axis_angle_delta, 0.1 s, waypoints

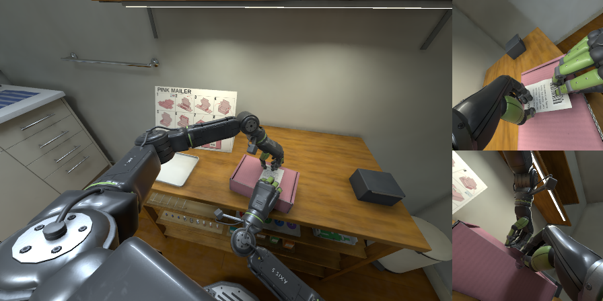R 465 85 893, 89 -6 -46, 46 4 89, 0, tips 16 39 124, 21 51 125, 4 51 124, -12 46 121, -28 49 110. L 547 107 890, 2 0 -100, -40 92 -1, 15, tips 15 -31 124, 21 -61 125, 4 -62 125, -12 -63 121, -28 -64 110. Base. Head 30 43. Camera 92 44 1373, 64 37 -68, 50 -86 0

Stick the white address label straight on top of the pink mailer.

right position: 0.2 0.1 0.4; rotation: 0.32 -0.94 -0.13 0.7; gripper: 0.1; thumb: 0.0 -0.1 0.0; index: 0.1 0.2 0.0; middle: 0.0 0.1 0.0; ring: 0.0 0.2 0.0; little: 0.0 0.2 0.0
left position: -0.1 0.2 -1.4; rotation: 0.22 0.88 0.42 0.8; gripper: 1.5; thumb: 0.1 -0.1 0.1; index: 0.0 -0.2 0.0; middle: -0.1 -0.1 0.1; little: 0.0 -0.1 0.0
base: 0.0 0.0 0.0
head: -0.1 0.0
